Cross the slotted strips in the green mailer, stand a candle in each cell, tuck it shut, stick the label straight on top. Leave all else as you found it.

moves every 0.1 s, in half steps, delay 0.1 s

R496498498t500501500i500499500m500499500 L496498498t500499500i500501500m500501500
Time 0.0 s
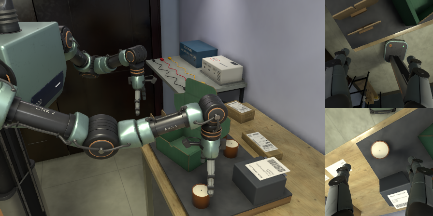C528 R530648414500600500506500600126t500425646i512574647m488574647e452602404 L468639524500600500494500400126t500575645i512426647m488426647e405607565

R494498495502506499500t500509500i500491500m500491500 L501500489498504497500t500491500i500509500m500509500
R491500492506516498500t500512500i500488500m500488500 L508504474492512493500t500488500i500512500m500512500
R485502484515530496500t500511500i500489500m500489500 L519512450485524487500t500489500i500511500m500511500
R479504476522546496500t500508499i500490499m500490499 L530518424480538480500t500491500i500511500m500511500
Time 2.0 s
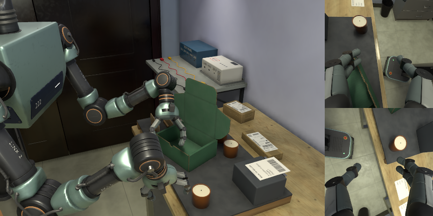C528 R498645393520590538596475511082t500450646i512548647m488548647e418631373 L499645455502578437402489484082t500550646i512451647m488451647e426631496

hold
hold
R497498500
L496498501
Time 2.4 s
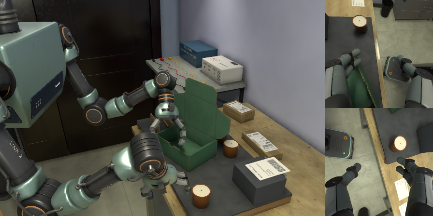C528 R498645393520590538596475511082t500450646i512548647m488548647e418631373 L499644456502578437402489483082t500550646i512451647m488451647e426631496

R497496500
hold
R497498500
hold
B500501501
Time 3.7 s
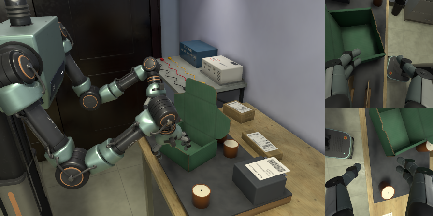C528 R502645449511591541591475532082t500450646i512548647m488548647e427631407 L489645511516578439408489462082t500550646i512451647m488451647e411632529

B489563576
B490558570
B491549559
B493541549
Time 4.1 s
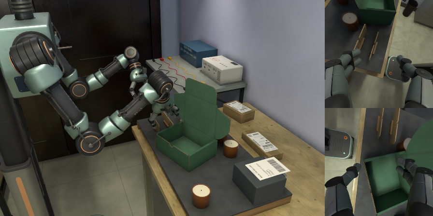C528 R494644501502591542583475550082t500450646i512548647m488548647e430631444 L469645558528578444418489444082t500550646i512451647m488451647e388632560

B496528534
B498514518
hold
hold
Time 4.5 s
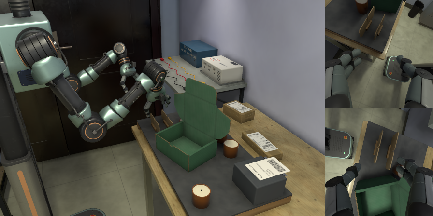C528 R488644521499591542578475557082t500450646i512548647m488548647e428631462 L457645576533578446423489437082t500550646i512451647m488451647e374632573

hold
hold
L493498508
hold
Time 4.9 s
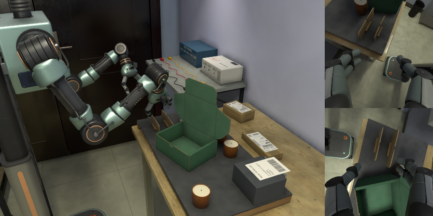C528 R489645519498590543578475557082t500450646i512548647m488548647e428631462 L459644574532578447423489437082t500550646i512451647m488451647e374632573

hold
hold
hold
hold
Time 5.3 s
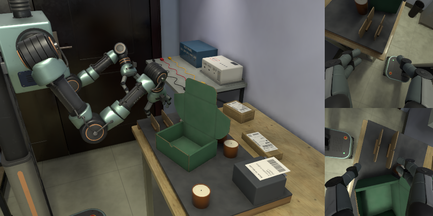C528 R488645520498590543578475557082t500450646i512548647m488548647e428631463 L458644575532578447423489437082t500550646i512451647m488451647e374632574

R497502500500502500500t500506500i500496500m500496500 L504502499t500494500i500504500m500504500
R497506502498506501500t500513500i500489500m500489500 L510506500499500498500t500487500i500511500m500511500
R495514504500512503500i500489500m500489500 L522512496499502496500i500511500m500511500
R496522505499516506500i500488500m500488500 L534516492498506494500i500511500m500511500
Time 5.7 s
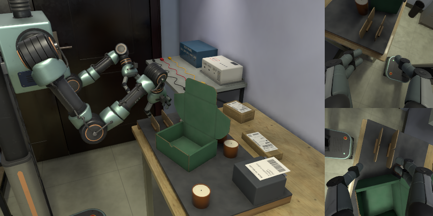C528 R488646520499591542580475555068t500457646i512543647m488543647e428632463 L460645575533578446423489437069t500543646i512456647m488456647e375631573

R496526508499518508500t500509500i500488500m500488500 L545518486497510492500t500491500i500512500m500512500
R495528514499518508500t500511500i500488500m500488500 L551520484497514492500t500489500i500512500m500512500
R492526516498518507500t500512500i500489500m500489500 L554522481495518491500t500488500i500512500m500512500
R491524517496516508500t500509498i500493498m500493498 L554522481496520488500t500495499i500504499m500504499
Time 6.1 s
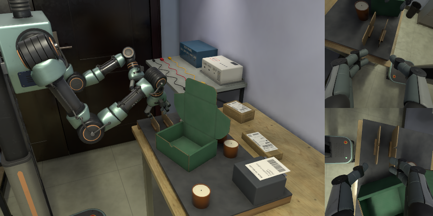C528 R488652522499591541588481544040t500471646i512528647m488528647e424633466 L471650571531574441416492446041t500529646i512471647m488471647e383628573

R492520516496512508500t500503500i500496500m500496500 L551522481496518488500t500484495i500513496m500513496
R491518515495510506500t500509497i500493498m500493498 L547522479497516490500t500495499i500504499m500504499
R493516511494508505500t500518494i500486496m500486496 L543520480497512492500t500486496i500511497m500511497
R493516511494506505500t500500501i500501500m500501500 L540522479497508492500t500505502i500497502m500497502
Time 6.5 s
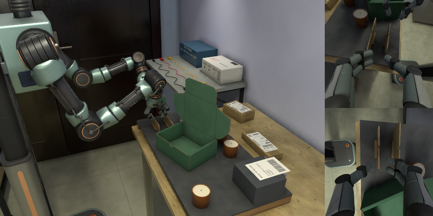C528 R486656525498592539592486538028t500477644i512522646m488522646e422633470 L480655568529571436411496456024t500520643i512479645m488479645e389624574

R497512510494506505500t500494502i500504501m500504501 L538522478497506490500t500506502
R497512510494506505500 L536522475497506490500
R499508511494506505500i500504501m500504501 L535520473497506490500
R501508512494506505500 L532518473497506492500
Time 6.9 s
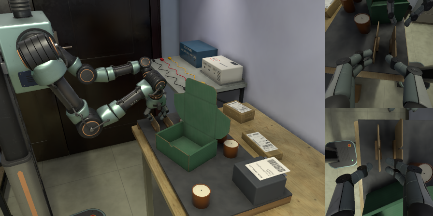C528 R486659527496594534594491534030t500476645i512523646m488523646e421632474 L489659563530567432408501460031t500524645i512477647m488477647e396619575

R500502510494504502500 L524512476498504494500
R499502506496502501500 L513508485499502496500
L504504492
hold
